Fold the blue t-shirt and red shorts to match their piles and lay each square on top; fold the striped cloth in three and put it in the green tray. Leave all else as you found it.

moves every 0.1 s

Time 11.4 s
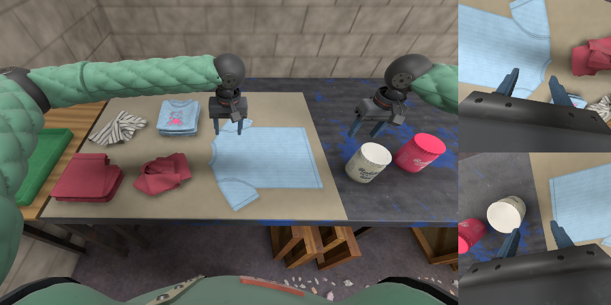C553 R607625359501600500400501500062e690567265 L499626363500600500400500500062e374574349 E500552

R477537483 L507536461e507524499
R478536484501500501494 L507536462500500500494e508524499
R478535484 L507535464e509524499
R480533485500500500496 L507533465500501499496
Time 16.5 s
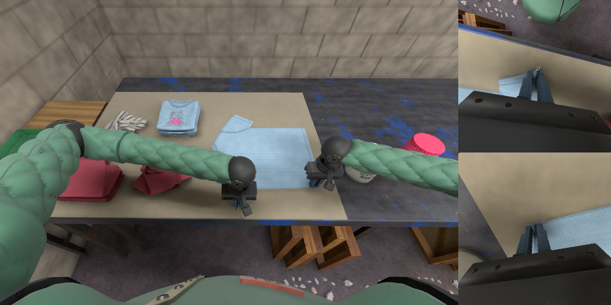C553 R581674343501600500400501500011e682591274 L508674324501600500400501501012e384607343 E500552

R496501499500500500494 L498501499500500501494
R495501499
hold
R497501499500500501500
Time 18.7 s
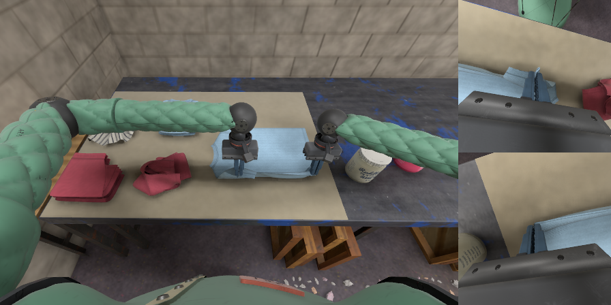C553 R580663351499597475400500501004e677592286 L508650344500597476400500501004e383592348 E500552

R500492514492500499500 L499487536492500500500
R499494515492500499500 L500491536492500500500
R499495515492500500500 L500495537492500500500
R499497515492500500500 L500499537492500500500
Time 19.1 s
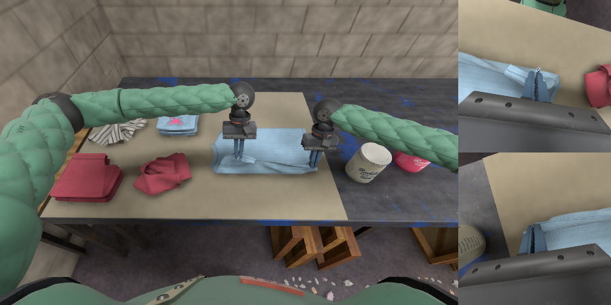C553 R580661357500593464400500501004e673594293 L508647359500593464400500501004e386590350 E500552

R499499514493500500500 L500503535493500500500
R499501514493500500500 L499506534493500500500e518502507
R499502513493500500500 L499510531493500500500e521504507
R499503512492500500500 L499512530493500500500e522506506
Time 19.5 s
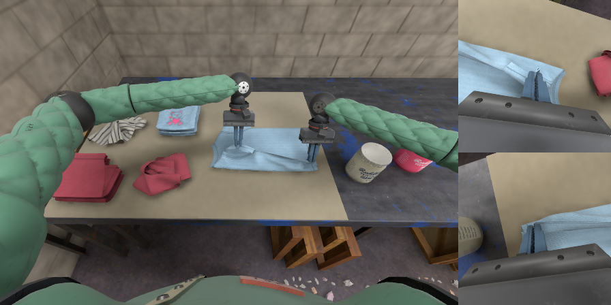C553 R580662363499589454400500501004e668596299 L508649373499589454400500501004e391591352 E500552

R499504510493500500500 L499515526494500500500
R499506509493500500500 L499517524494500500500
R499506507494499499500e486505518 L500518519494500500500
R499506506495500499500e487501518 L500518516494500500500
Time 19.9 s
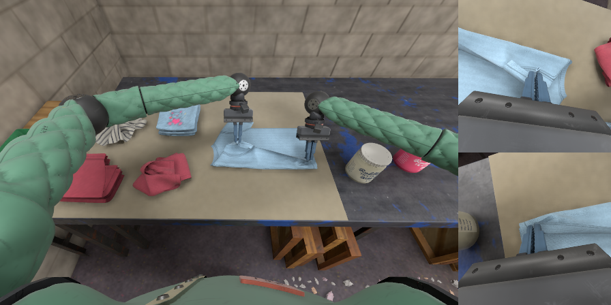C553 R580665367500584445400500501004e664598304 L508657383500584445400500501004e398595352 E500552

R499505505495500500500e488499517 L499518512495500500500
R500506504495500500500e489497516 L499517511496500500500
R500505503495500500500e489498515 L499516507496500500500
R499505502496500500500e489500514 L499514506496500500500
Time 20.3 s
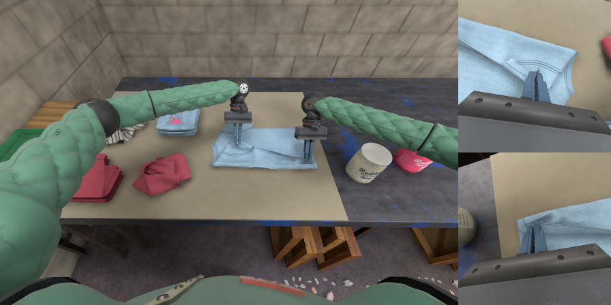C553 R580668369500579439400500501004e661596308 L509664388500579439400500501004e404599353 E500552

R499504501497500500500e490499513 L499512504497500500500
R499503500497500500500e491497513 L500510502498500500500
L499505501499500500500
hold
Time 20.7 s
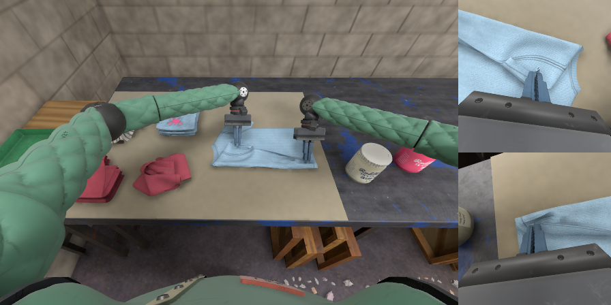C553 R580670370499577436400500501004e659595311 L509669390500577436400500501004e407601352 E500552

R499498499
hold
R499498499 L499498498
R499495498501500500500 L499491496501500500500
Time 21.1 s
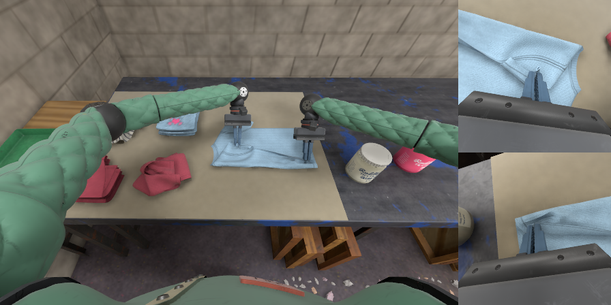C553 R580670370499577436400500501004e659595311 L509669390499577436400500501004e407601353 E500552

R499492496502500500500 L499484493502500500500
R500490494503500500500 L499478490502500500500
R499490493 L499476487502500500500
R499489492503500500500 L499475485503500500500
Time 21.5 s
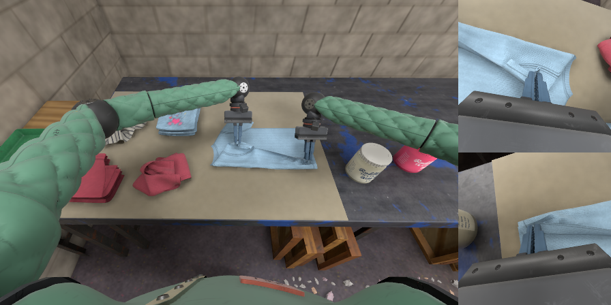C553 R580666368499579438400500501004e662593309 L509660386499579439400500501004e403598353 E500552

R499489492503500499500 L499476484503500500500e493490502
R500490491503500499500 L499478482503500500500
R499492491503500500500 L499479480503500500500
R499493490505500500500 L499481477505500500500
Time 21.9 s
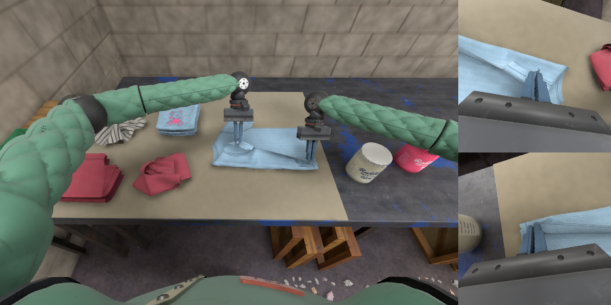C553 R580663365500582442400500501004e665591306 L508652378499582443400500501004e397594352 E500552

R499494489506500500500 L499484475506500500500
R499495489507500500500 L499485472507500500500
R499495488508500500500 L498486470507500500500
R499496488508500500500 L499489469507500499500
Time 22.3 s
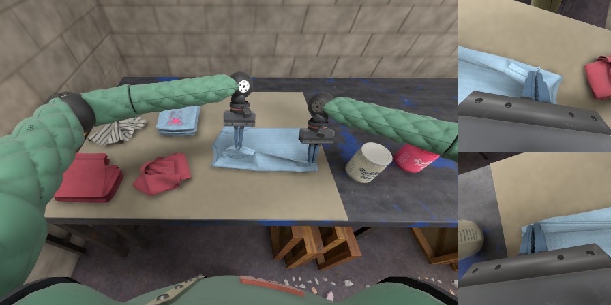C553 R580661361500587451400500501004e669589302 L508646367499588452400500501004e391591351 E500552

R499497487507500500500 L499492469507500499500e490496497
R499498487507500500500 L499495471507500500500
R499499487506500500500 L499497473506500500500
R499501486505500500500 L499501475505500500500
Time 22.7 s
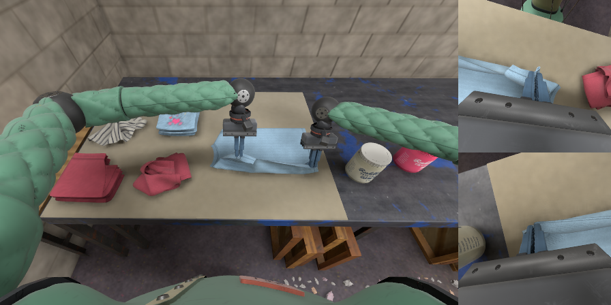C553 R580662356500592460400500501004e673587296 L508645356500592460400500501004e386590350 E500552

R499502486505500500500 L499504477505500500500
R499503486505500500500 L499505479504500500500
R499503488504500500500 L499505483503500500500
R500501494500500500500 L499503493500500500500
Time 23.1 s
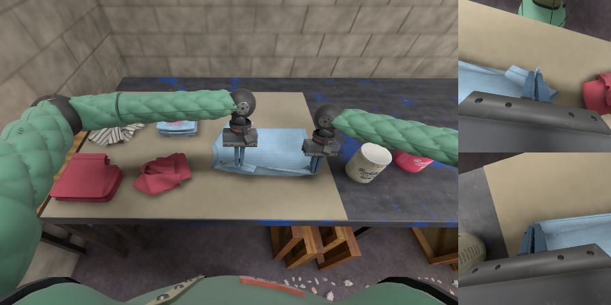C553 R580663351500594465400500501004e676587292 L508648349500594465400500501004e384592349 E500552

R499498502496500500500 L499501504496500500500
R499497506494500500500 L499500511493500500500
R499497507493500500500 L499500513493500500500
R500498507492500500500e489503517 L499499514492500500500
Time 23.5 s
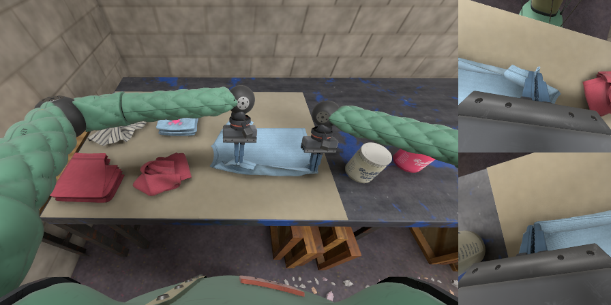C553 R580663353499590457400500501004e674588294 L508648353499590457400500501004e385593348 E500552

R499497506491500500500 L499499515491500500500
R499497507490500500500 L499499517490500499500
R499498507490500500500 L499500517491500500500
R499499508490499500500 L499502518491500500500
